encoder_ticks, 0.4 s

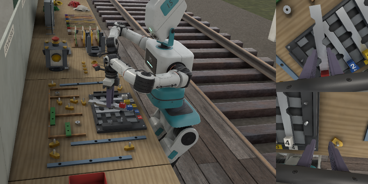R joints 108 57 -99 130 -68 90 -101, 293 -204 102, -18 4 -98, -13 -99 -1, 38. L joints 103 34 -93 111 100 -89 47, 403 111 107, 1 0 -100, -50 -87 0, 28. Torso joints 282. Base. Camera 729 1620 953, -27 -85 -44, -96 27 7
3277,2701,920,3526,1272,3071,897,38,3215,2438,985,3313,3191,1031,2578,28,282,0,0,2048

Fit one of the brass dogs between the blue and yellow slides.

3250,2838,883,3531,1262,3114,803,38,3209,2506,949,3462,3165,1073,2948,0,282,0,0,2048
